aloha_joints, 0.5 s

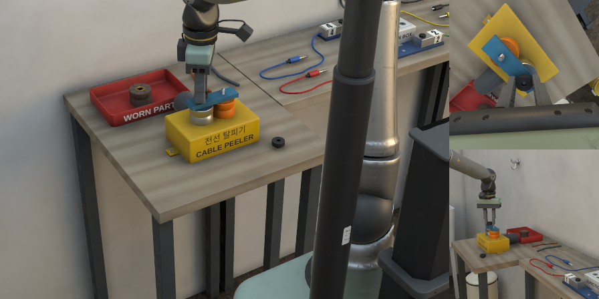R joints 44 13 62 108 -12 67 -32, 460 74 126, 0 0 -100, -81 59 0, 27. Torso joints 391. Camera -680 709 911, 70 -42 -58, -51 -86 1
[0.770, 0.225, 1.075, 1.878, -0.211, 1.163, -0.567, 0.24, 0.391]

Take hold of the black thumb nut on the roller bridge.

[0.615, 0.176, 0.878, 1.882, -0.146, 1.147, 0.468, 0.00, 0.391]
